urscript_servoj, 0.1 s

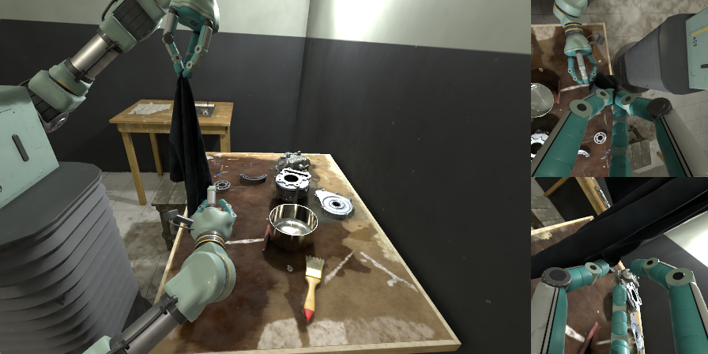R joints 48 26 -47 87 144 -65 8, 516 39 183, -7 100 -4, 86 8 50, 30, tips 0 -23 147, 20 11 146, -20 11 146. L joints 132 17 -105 55 -78 136 -158, 467 69 487, -27 -38 -88, -85 -34 41, 0, tips 0 2 145, 6 -7 150, -7 -3 149. Torso joints 274. Camera 593 -472 556, 9 86 -51, 100 -7 5
servoj([0.8415, 0.4519, -0.8127, 1.5150, 2.5189, -1.1373, 0.1375]) # right
rq_move(202) # right
set_thumb([0.000, -0.023, 0.147]) # right
set_index([0.020, 0.011, 0.146]) # right
set_middle([-0.020, 0.011, 0.146]) # right
servoj([2.3004, 0.3045, -1.8322, 0.9593, -1.3626, 2.3793, -2.7528]) # left
rq_move(255) # left
set_thumb([0.000, 0.002, 0.145]) # left
set_index([0.006, -0.007, 0.150]) # left
set_middle([-0.007, -0.003, 0.149]) # left
set_torso([0.274])

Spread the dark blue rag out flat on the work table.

servoj([0.8458, 0.4523, -0.8134, 1.5189, 2.5173, -1.1332, 0.1431]) # right
set_middle([-0.020, 0.012, 0.146]) # right
rq_move(167) # left
set_thumb([0.000, -0.024, 0.126]) # left
set_index([-0.031, 0.018, 0.112]) # left
set_middle([0.033, 0.019, 0.111]) # left
